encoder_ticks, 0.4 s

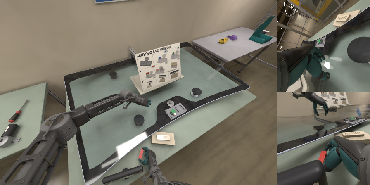R joints 14 43 -87 121 -35 -61 133, 280 -12 878, 17 59 -79, 96 -27 0, 33, tips 15 13 125, 15 79 126, 6 43 68, -10 40 59. L joints 66 23 -86 70 -84 39 106, 623 -3 980, 42 -8 -90, 18 98 0, 51, tips 15 -14 124, 21 -79 125, 4 -80 126, -13 -80 122. Torso joints 498. Base. Camera 234 6 1654, 60 5 -80, 8 -100 0
2208,2536,1053,3420,1645,1355,3561,33,15,13,125,15,79,126,6,43,68,-10,40,59,2799,2312,1072,2847,1090,2488,3249,51,15,-14,124,21,-79,125,4,-80,126,-13,-80,122,498,0,0,2048

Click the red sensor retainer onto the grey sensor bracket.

2229,2561,1060,3518,1693,1296,3510,18,16,25,124,16,68,124,6,43,64,-10,41,57,2799,2312,1073,2846,1091,2488,3248,50,15,-14,124,21,-79,125,4,-80,126,-13,-80,122,498,0,0,2048
